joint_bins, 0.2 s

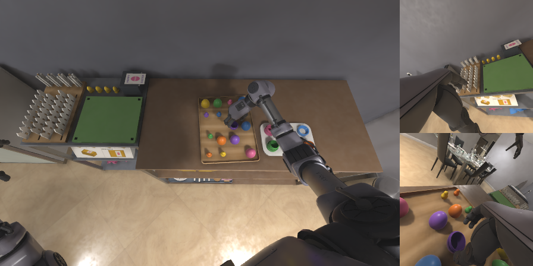R joints 17 28 77 64 -95 -88, 456 -376 72, 0 0 -100, 9 100 0, 60, tips 15 9 124, 24 84 125, 5 84 125, -11 40 66, -27 38 59. L joints 37 28 99 28 -97 4, 594 426 365, 0 0 -100, -100 0 0, 96, tips 15 12 123, 26 -105 124, 5 -106 125, -16 -106 122, -40 -102 103. Torso joints 662. Camera 210 -28 851, 33 -19 -92, -49 -87 0

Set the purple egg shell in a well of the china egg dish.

131 123 111 122 134 116 158 128 128 128 128 128 128 128 128 128 128 128 128 128 128 128 128 128 128 128 128 128 255 128 128 128 128 128 128 128 128 128 128 128 128 128 128 128 128
